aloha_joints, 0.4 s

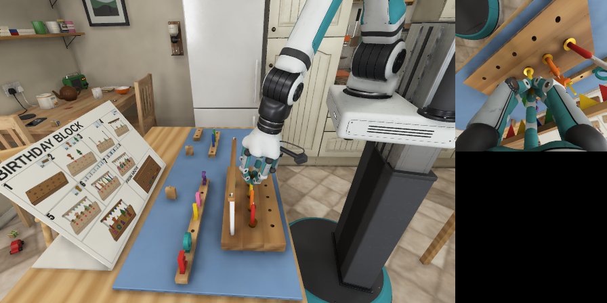R joints -52 25 123 -19 24 56, 379 355 111, 21 5 -98, 95 22 21, 6, tips 0 -10 147, 10 -3 148, 7 10 147, -7 10 147, -11 -3 147. Torso joints 766. Base. Camera 311 825 473, 25 -83 -51, -96 -27 -2
[-0.907, 0.429, 2.142, -0.328, 0.424, 0.969, 0.04, 0.000, -0.010, 0.147, 0.010, -0.003, 0.148, 0.007, 0.010, 0.147, -0.007, 0.010, 0.147, -0.011, -0.003, 0.147, 0.766, 0.000, 0.000, 0.000]

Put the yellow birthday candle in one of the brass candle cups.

[-0.919, 0.449, 2.155, -0.440, 0.378, 1.090, 0.00, 0.000, -0.004, 0.144, 0.002, 0.000, 0.144, 0.003, 0.006, 0.144, -0.001, 0.002, 0.142, -0.006, -0.001, 0.144, 0.766, 0.000, 0.000, 0.000]
